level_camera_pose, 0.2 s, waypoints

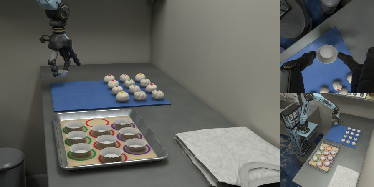R -372 430 1717, 1 100 3, 35 -3 94, 64, tips 0 -46 176, 30 121 160, 0 42 178, -30 118 163. Base. Camera 523, 1 30 95, 100 -3 0
R407607679501600503535497594064t500500500i500500500m500500500r500500500 B500500500

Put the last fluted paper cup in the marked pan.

R413608668501600503542497591061t500501500i500500499m500499500r500503497
